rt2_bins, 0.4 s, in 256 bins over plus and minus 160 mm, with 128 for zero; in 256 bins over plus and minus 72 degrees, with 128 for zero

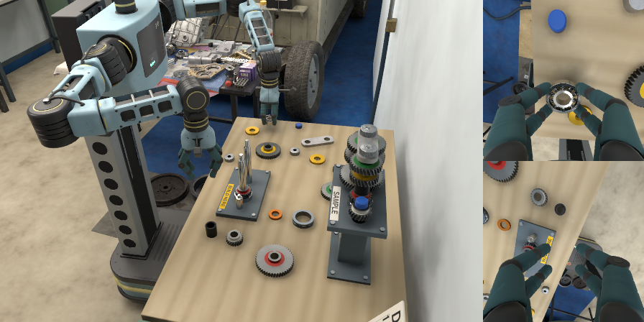R 361 -392 166, -1 0 -100, -96 -28 1, 36, tips 19 -26 131, 19 26 131, -19 26 131, -19 -26 131. L 473 90 40, 0 0 -100, 3 -100 0, 33, tips 19 24 130, 19 -25 131, -19 -23 131, -19 23 131. Base. Camera 652 -1207 828, -18 78 -60, 98 19 -5

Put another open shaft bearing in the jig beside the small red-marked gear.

0 128 128 128 128 128 128 172 128 128 128 128 128 128 128 128 128 128 128 128 69 105 171 127 128 162 216 128 121 123 128 137 117 128 137 117 128 120 118 128 128 128
